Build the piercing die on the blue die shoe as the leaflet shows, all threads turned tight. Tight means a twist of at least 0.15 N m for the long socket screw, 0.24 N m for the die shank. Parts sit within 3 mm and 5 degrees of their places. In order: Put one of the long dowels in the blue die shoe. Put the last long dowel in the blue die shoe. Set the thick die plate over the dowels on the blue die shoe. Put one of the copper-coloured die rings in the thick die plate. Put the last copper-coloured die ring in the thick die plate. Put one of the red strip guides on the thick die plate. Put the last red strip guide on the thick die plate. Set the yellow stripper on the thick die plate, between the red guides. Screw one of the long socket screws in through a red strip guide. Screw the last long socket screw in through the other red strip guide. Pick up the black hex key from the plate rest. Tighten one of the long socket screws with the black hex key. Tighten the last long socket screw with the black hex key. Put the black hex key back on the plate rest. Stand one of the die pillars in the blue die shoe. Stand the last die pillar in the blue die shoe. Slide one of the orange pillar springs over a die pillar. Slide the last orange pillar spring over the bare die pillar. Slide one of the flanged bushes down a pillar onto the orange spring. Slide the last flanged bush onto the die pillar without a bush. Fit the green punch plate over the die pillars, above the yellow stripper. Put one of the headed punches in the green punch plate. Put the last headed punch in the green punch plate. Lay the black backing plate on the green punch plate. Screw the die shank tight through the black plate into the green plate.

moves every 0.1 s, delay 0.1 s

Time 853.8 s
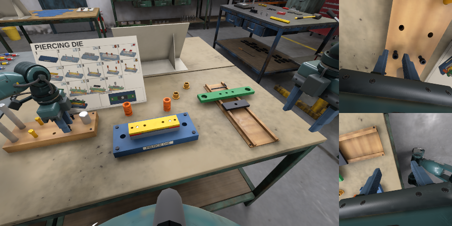C543 R583569318500600500526500403068e629523259 L406608344501600501474500597033e378548275 E500543

L500500500500500500467
hold
hold
hold
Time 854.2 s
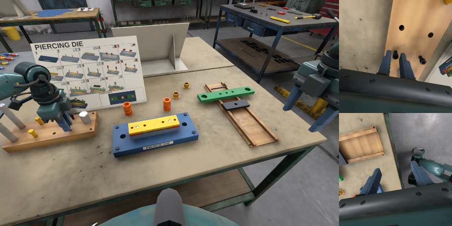C543 R583569318500600500526500403068e629523259 L406608344501600501474500597013e378548275 E500543

hold
hold
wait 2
L500489500
L500476500
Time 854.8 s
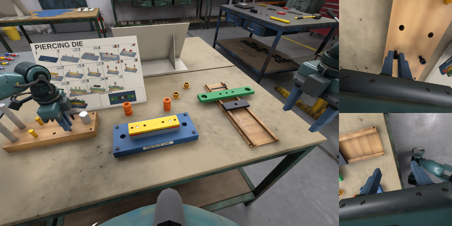C543 R583569318500600500526500403068e629523259 L406606344501600500474500597012e378548275 E500543

L504461501500499500500
L511455501500498501500
L528459502500496501500e508486513
L544470503500493500500e513488519
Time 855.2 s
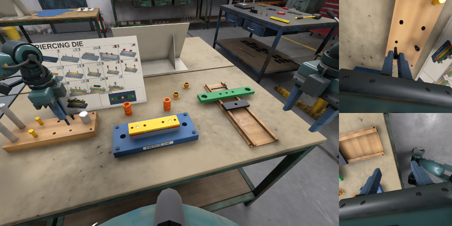C543 R583569318500600500526500403068e629523259 L411590345501600501471499596012e379543277 E500543

L557482504500491500500
L564492504500490500500
L568498504500490500500
L568500504500490499500
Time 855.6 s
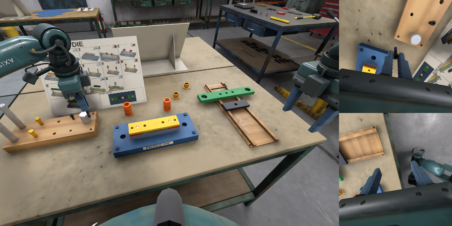C543 R583570318500600500526500403068e629523259 L437585346500600501458500591012e390541289 E500543

L568501504500490499500
L568502504500490499500
L568502504500490500500
L567502504500490500500e549496525
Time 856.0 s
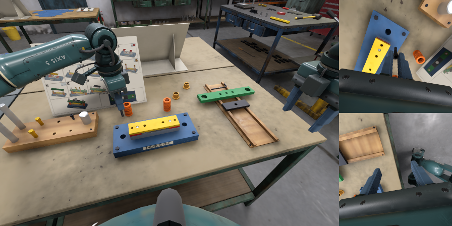C543 R583570318500600500526500403068e629523259 L465586348501600500445501584012e407542302 E500543

L568502505500490500500
L566502504500490499500
L562504504501490499500
L555506503501491500500
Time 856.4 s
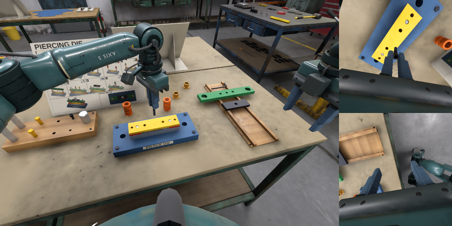C543 R583569318500600500526500403068e629523259 L496587350501600499432501574012e430540309 E500543

L542508502501494500500
L526508502501496499500
L511506502500498499500
hold
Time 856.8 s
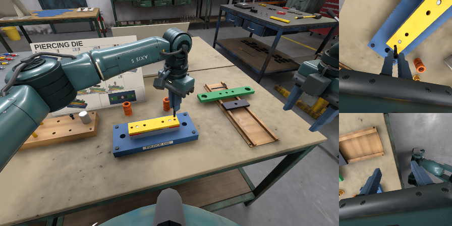C543 R583569318500600500526500403068e629523259 L506589351501600500429501570012e442541310 E500543

hold
hold
L499503499
L499507499501499500500
L499509500
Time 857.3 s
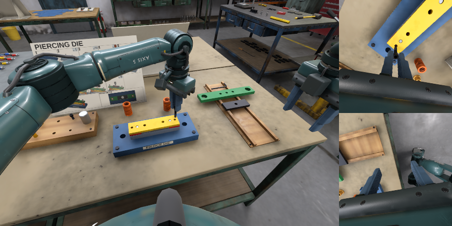C543 R583569318500600500526500403068e629523259 L506591350502600500428501570012e442542310 E500543

L499509500
L500511500
L500514500
L500517500
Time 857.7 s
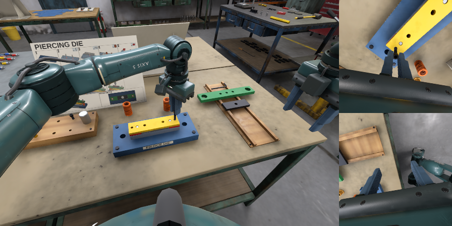C543 R583569318500600500526500403068e629523259 L506595350501600500428501569012e442544310 E500543

L500518500
L500515500
L501510500
hold
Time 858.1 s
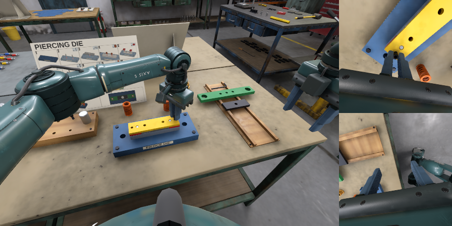C543 R583569318500600500526500403068e629523259 L506601351502600500428501569012e442547310 E500543

L500502499
hold
hold
L500502499500523500500
L500502499500545500500
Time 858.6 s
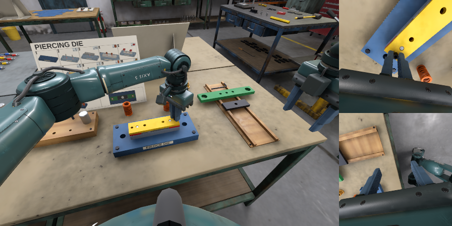C543 R583569318500600500526500403068e629523259 L506602351501600500436501577012e442547310 E500543

L500502499500556500500
L501502499500557500500
L501502499500557500500
L501502499500556500500
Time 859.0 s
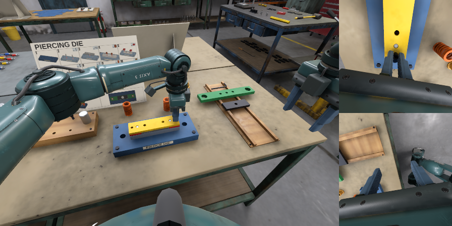C543 R583569318500600500526500403068e629523259 L506602351502600500511500599012e442546310 E500543

L501502499500557500500
L501501499500557500500
L501501499500557500500
L501501499500557500500
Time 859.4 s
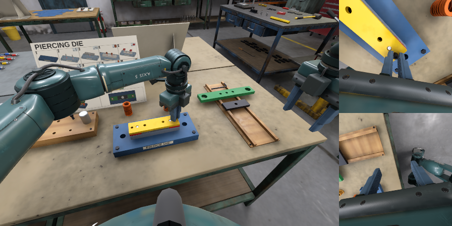C543 R583569318500600500526500403068e629523259 L506602350501600500579499561012e442545310 E500543

L501501499500557500500
L501501498500556500500
L501501498500556499500
L501501498500557499500
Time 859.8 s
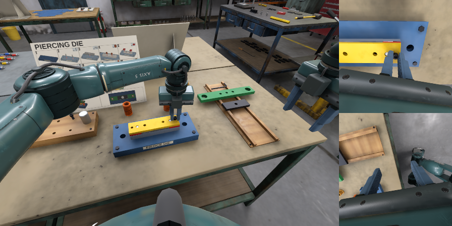C543 R583569318500600500526500403068e629523259 L506602350501600500599499484012e442545310 E500543

L501501498500557500500
L501501498500553500500
L501501498500535500500
hold
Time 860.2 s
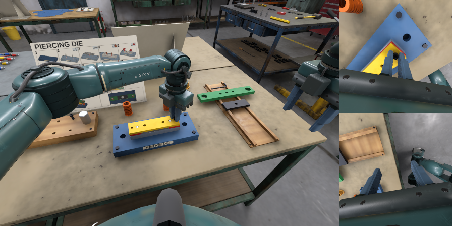C543 R583569318500600500526500403068e629523259 L506602350501600500567499425012e442544310 E500543

hold
hold
L501501498499501500512
hold
hold
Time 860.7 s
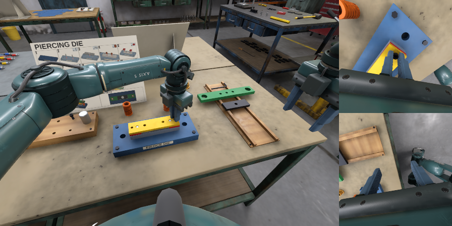C543 R583569318500600500526500403068e629523259 L506602350501600500565499424024e442545310 E500543

hold
L500499501500487500500
L500499501500465500500
L500499501500449500500
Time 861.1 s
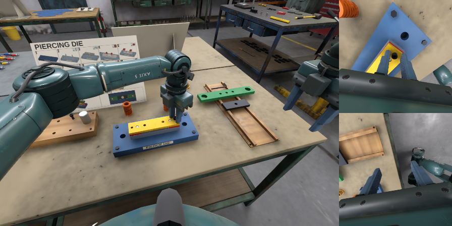C543 R583569318500600500526500403068e629523259 L506602350501600500574499433024e442545310 E500543

L500500500500443500500
L499500500500442500500
L500500500500442500500
L500500500500442500500
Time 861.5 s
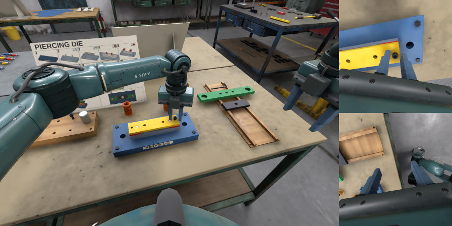C543 R583569318500600500526500403068e629523259 L506602350502600500600498508024e442545310 E500543

L500500500500442500500
L500500500500442500500
L500500500500442500500
L500500500500443500500
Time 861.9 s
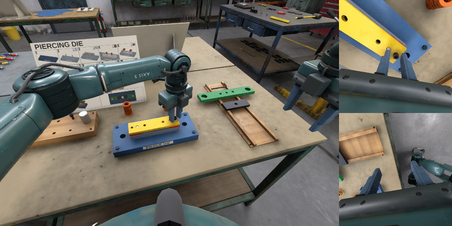C543 R583569318500600500526500403068e629523259 L506602350501600500561499579024e442545310 E500543

L500500500500442500500
L500500500500442500500
L500500500500443500500
L500500500500443500500
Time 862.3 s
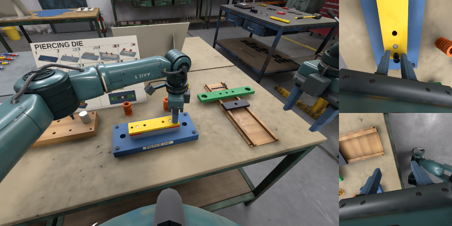C543 R583569318500600500526500403068e629523259 L506602350501600500482500598024e442546310 E500543

L500500500500442500500
L500500500500442500500
L500500500500442500500e500506499
L500500500500442500500
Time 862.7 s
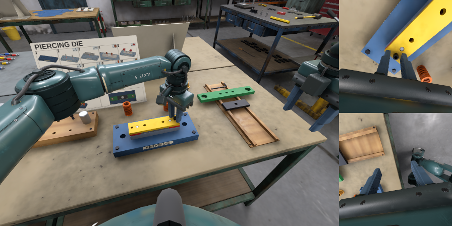C543 R583569318500600500526500403068e629523259 L506602350501600500415501553024e442547310 E500543

L500501500500442500500
L500500500500442500500
L500500500500442500500
L500500500500442500500
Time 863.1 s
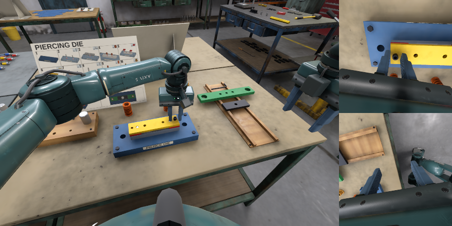C543 R583570318500600500526500403068e629523259 L506602350501600500404501472024e442549310 E500543

L500500500500442500500
L500500500500442500500
L500500499499442500500
L500500500499442500500
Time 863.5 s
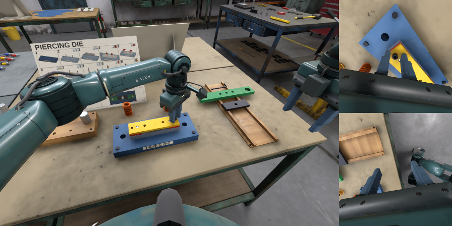C543 R583569318500600500526500403068e629523259 L506602350501600500456501410024e442550310 E500543

L500500500500442500500
L501500500500455500500
L500500500500477500500
L500500500
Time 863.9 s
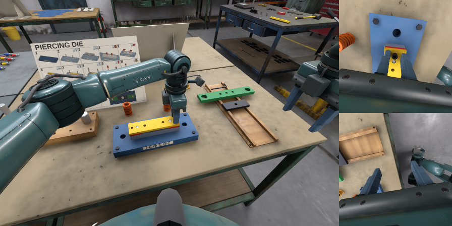C543 R583569318500600500526500403068e629523259 L506602350501600500525499403024e442551310 E500543

hold
hold
L500500500500500500476
hold
hold
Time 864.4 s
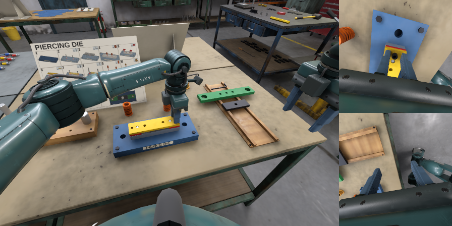C543 R583569318500600500526500403068e629523259 L506602350501600500527500404018e442551310 E500543

hold
hold
hold
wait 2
L501500499499513500500
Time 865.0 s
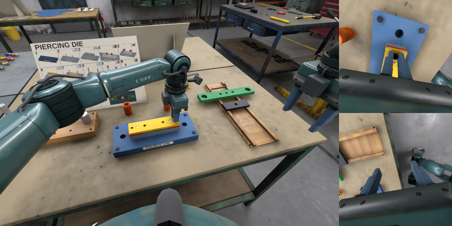C543 R583569318500600500526500403068e629523259 L506602350501600500526500403012e442551310 E500543

L501500499500535500500
L500500499500551500500
L500500499500557500500
L500500499500558500500
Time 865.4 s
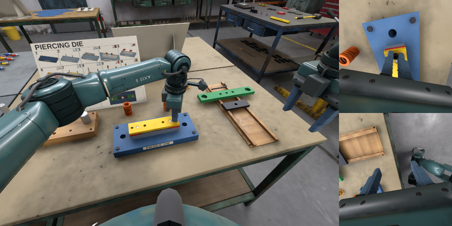C543 R583569318500600500526500403068e629523259 L506602350501600500456501410012e442550310 E500543

L500500499500558500500
L500500499500558500500
L500500499500559500500
L500500499500558500500
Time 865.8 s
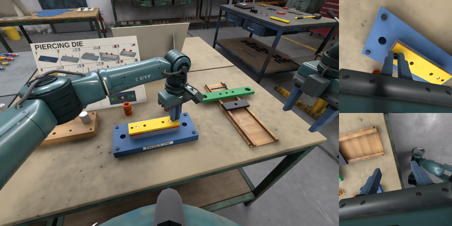C543 R583569318500600500526500403068e629523259 L506602350501600500407501463012e442549310 E500543

L500500499500558500500
L500500499500558500500
L500500499500558500500
L500500499500559500500
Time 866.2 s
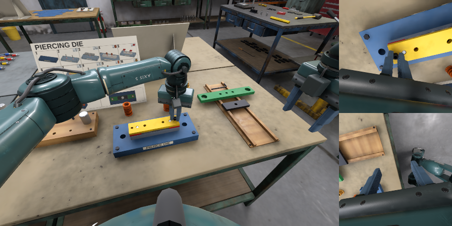C543 R583569318500600500526500403068e629523259 L506602350501600500410501543012e442547310 E500543

L500500499500559500500
L500500499500558500500
L500500499500559500500
L500500499500559500500
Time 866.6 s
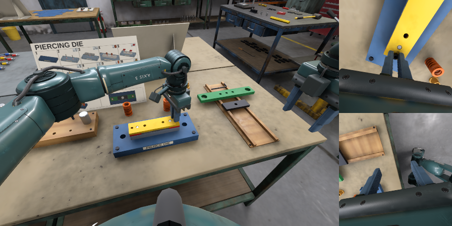C543 R583569318500600500526500403068e629523259 L506602350501600500482500598012e442547310 E500543

L500500499500558500500
L500500499500558500500
L500500499500558500500
L500500499500559500500
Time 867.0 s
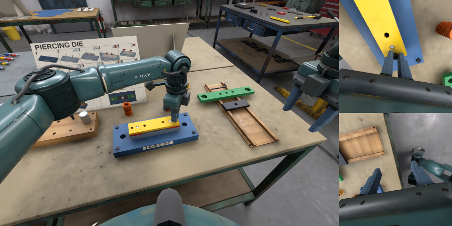C543 R583569318500600500526500403068e629523259 L506602350501600500561499579012e442546310 E500543

L500500499500558500500
L500500499500558500500
L500500499500558500500
L500500499500558500500
